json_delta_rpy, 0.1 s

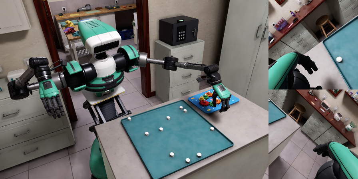R 359 -381 1148, 0 -1 -100, 100 -8 0, 96, tips 15 -12 123, 21 106 124, 4 106 125, -13 107 122, -28 104 102. L 696 384 969, 0 0 -100, -99 15 0, 36, tips 15 -21 125, 24 -72 126, 6 -72 125, -10 -40 66, -21 -39 60. Base. Camera 1177 -467 1665, -72 45 -52, 57 82 -7

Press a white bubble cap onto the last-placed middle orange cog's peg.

{"left": {"position": {"x": 8.4, "y": -19.5, "z": -6.3}, "rotation": {"roll": 0.3, "pitch": 0.1, "yaw": -3.4}}}
